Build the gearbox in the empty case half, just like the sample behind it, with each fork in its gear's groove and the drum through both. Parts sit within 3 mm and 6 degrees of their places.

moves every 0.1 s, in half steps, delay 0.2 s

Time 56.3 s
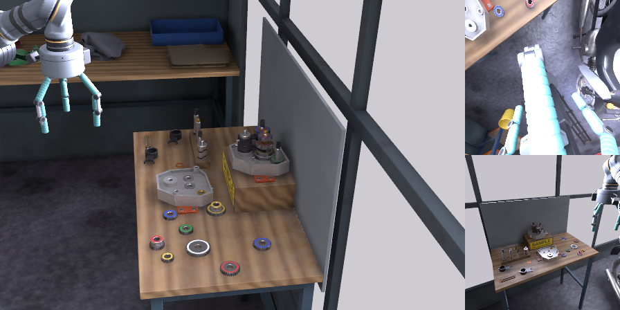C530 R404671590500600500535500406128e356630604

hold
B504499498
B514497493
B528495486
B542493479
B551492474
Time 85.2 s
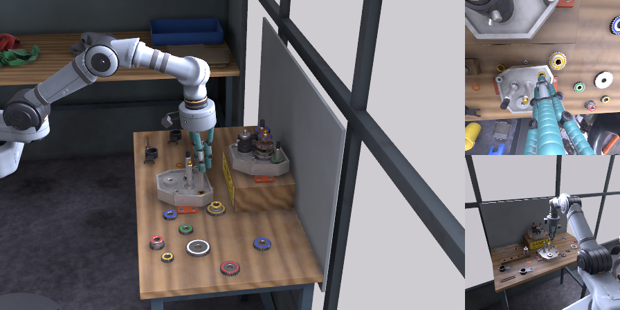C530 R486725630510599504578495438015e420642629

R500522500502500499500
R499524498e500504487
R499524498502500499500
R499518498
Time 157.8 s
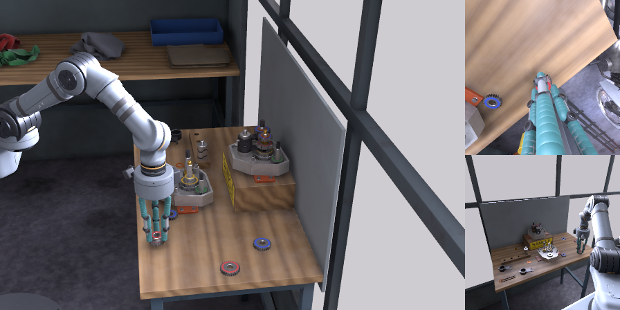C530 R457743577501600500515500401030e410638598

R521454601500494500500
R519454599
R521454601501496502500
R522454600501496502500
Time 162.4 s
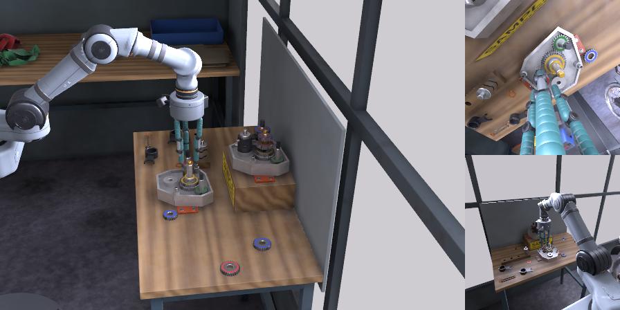C530 R473722649501600500525500403037e415636640

R524486432497500490500
R532514415497498487500
R535532402495498485529
R538536399497500484500
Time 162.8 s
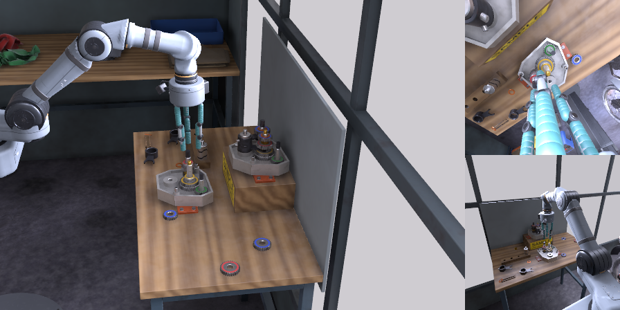C530 R477714636508600498526496403037e413634633

R538536399497500484500
R536534398496500483500
R536536401496500483500
R537534402496500483500
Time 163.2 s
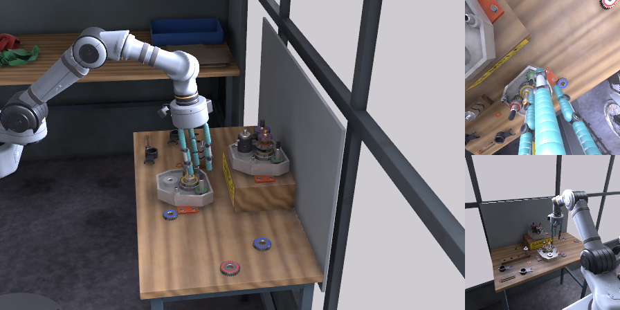C530 R484721616518598496525491404056e414636621

R538536399496500483500
R536536401496500483500
R536534401496500483500
R539534401496500483500
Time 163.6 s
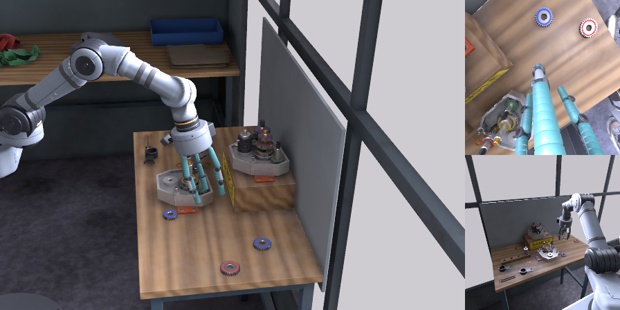C530 R492729595529595492524485404066e416641609

R539534398496500483500
R538536399496500483500
R534534405496500483500
R532530415497500484500
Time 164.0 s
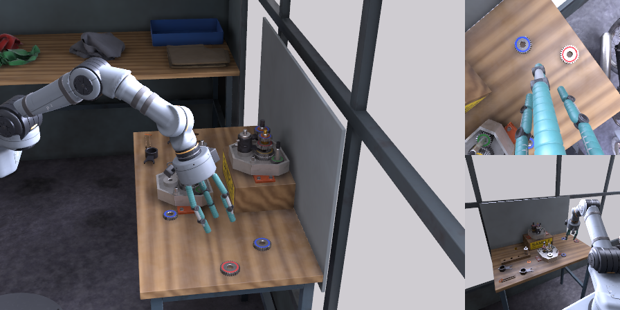C530 R500737573540591490522480405066e418651596

R527522430497500487500
R521516451497500490500
R515510471
R508506485499500496500
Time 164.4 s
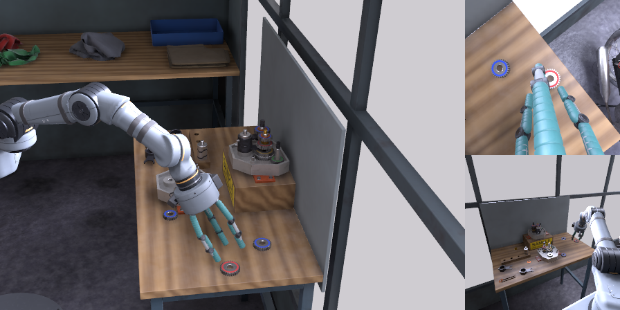C530 R506743554549586487519475405066e419661587

R505502493
hold
hold
hold
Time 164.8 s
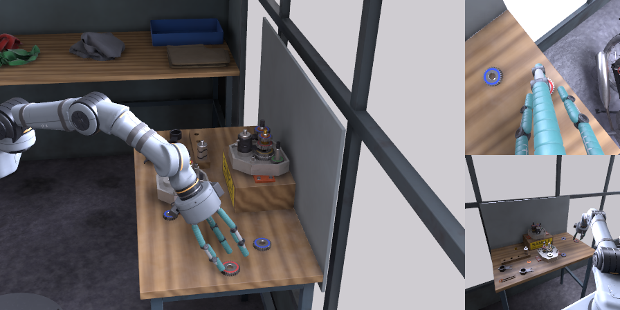C530 R507744552551585487519474405066e419663586

hold
hold
R504510499
R509520498
R509524498
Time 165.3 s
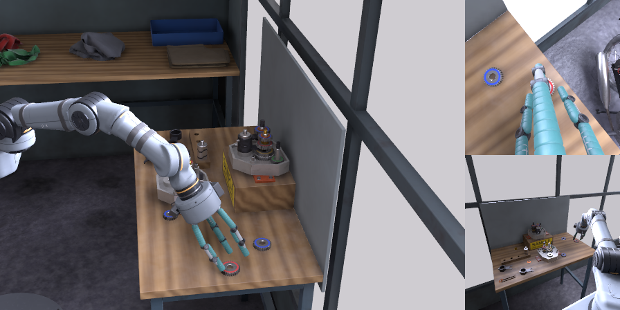C530 R507744552551585487519474405066e419664586

R506522498
R504516499
R504508499
R502504499
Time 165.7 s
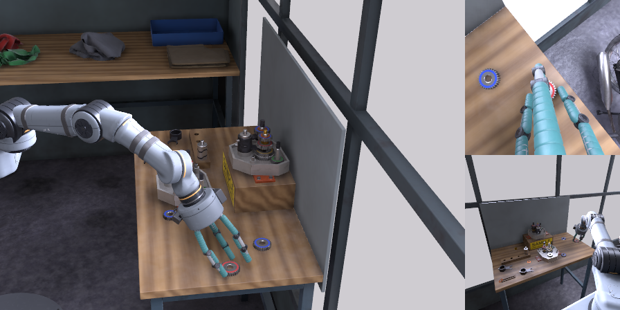C530 R509749552551585487519474405066e420669585

hold
hold
R500500500499500498481
hold
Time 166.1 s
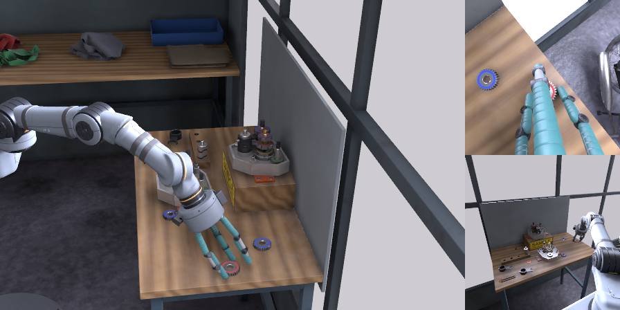C530 R509749552551585487519474405066e420670585

hold
R500500500
hold
hold
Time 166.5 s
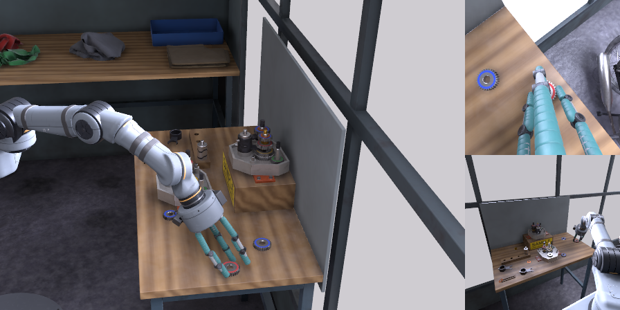C530 R509749552551585486519473405055e420669585

hold
R500500500500500500490
R500498500
R498484504
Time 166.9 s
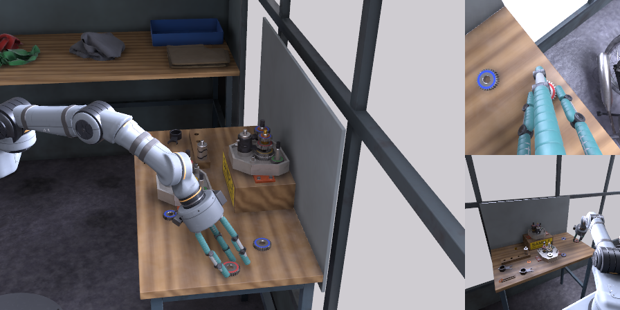C530 R509749552551585486519473405055e420669585

R495470512501502502500
R484464537503510503500
R474466565501518504500
R468464583501524504500
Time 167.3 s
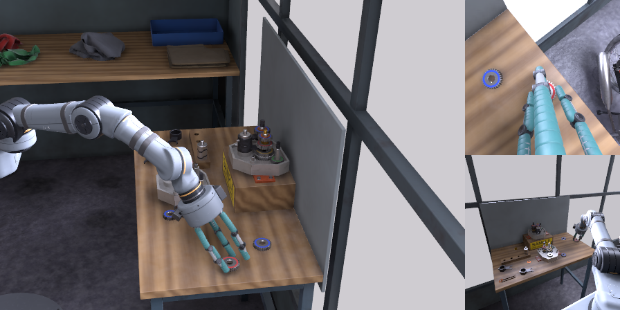C530 R507744557550585485514475404055e420662588

R465462591501526504500
R462464591502526506500
R463464589502528506500
R463464589501528504500
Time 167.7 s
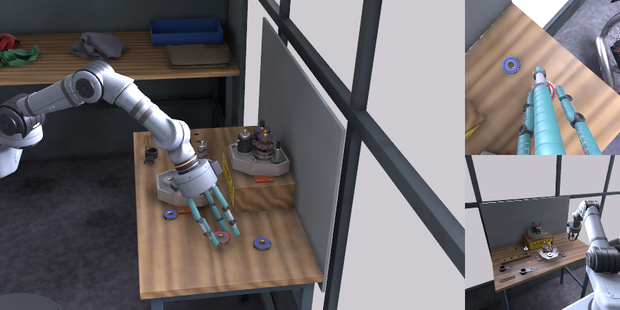C530 R499736576544587477496477403055e418645605

R463462592500528503500
R462462591498528504500e481464582
R462462591497528503500
R463462589498528501500
